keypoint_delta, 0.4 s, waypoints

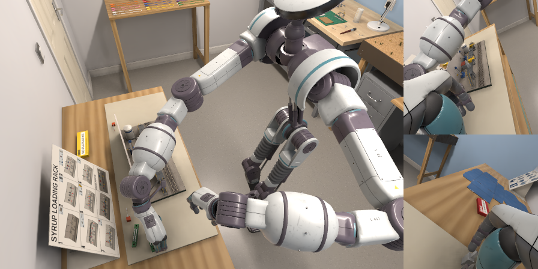R -167 1039 402, 2 100 -5, 41 -5 -91, 14, tips 22 34 153, 23 82 155, 8 55 93. L 10 877 434, 0 100 0, 68 0 -73, 51, tips 22 -22 153, 30 -93 155, 6 -94 155. Base. Camera 1958, -1 74 68, 100 1 0

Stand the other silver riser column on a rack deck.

R499500500503499491497500509t500507500i501492500m500500500 L500500500t500501500m500500500 B500500500
